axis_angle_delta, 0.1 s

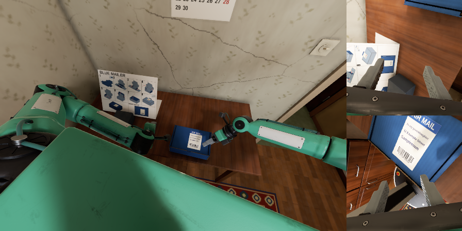R 455 -35 157, -29 50 -82, 67 -51 -54, 56. L 393 259 201, 63 21 -75, -75 -11 -65, 70. Base. Head 22 55. Camera 112 34 830, 54 21 -82, 37 -93 0

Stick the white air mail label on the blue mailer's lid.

right position: 0.4 -5.5 1.3; rotation: -0.97 0.14 0.21 0.1; gripper: 7.0
left position: 0.0 0.8 0.4; rotation: 0.92 -0.11 0.38 0.2; gripper: 7.2
base: 0.0 0.0 0.0
